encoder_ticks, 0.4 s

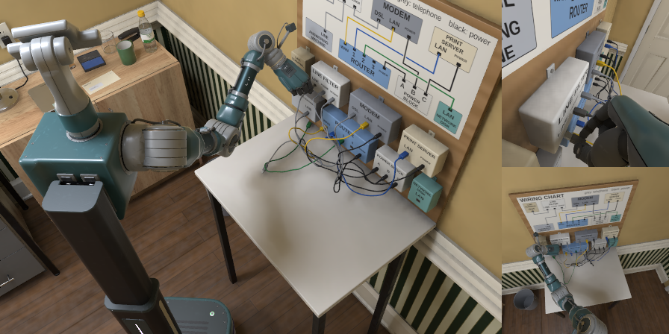R joints 45 10 20 79 -55 -110 101, 546 -497 256, 29 -33 -90, -76 -64 -1, 0, tips 16 37 124, 16 60 125, 7 45 63, -11 43 56, -22 42 51. Torso joints 865. Base. Camera -626 -485 1248, 64 11 -76, 8 -99 -8
2555,2167,2273,2945,1422,801,3195,0,16,37,124,16,60,125,7,45,63,-11,43,56,-22,42,51,865,0,0,2048

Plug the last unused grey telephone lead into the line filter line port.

2561,2169,2273,2937,1422,803,3196,0,18,45,122,17,52,123,7,45,63,-11,44,55,-22,42,51,865,0,0,2048
